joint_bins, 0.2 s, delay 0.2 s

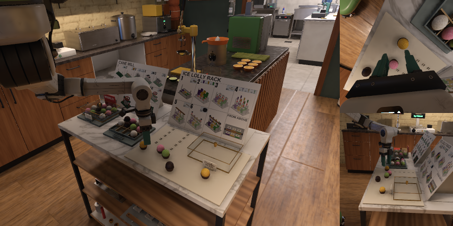R joints -81 63 103 103 -60 -85 2, 693 142 897, 0 1 -100, 49 87 1, 45. Torso joints 547. Base. Camera 279 -555 1450, 55 69 -47, 77 -64 -4

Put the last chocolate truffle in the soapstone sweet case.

147 118 126 134 136 119 104 123 128 128 128 128
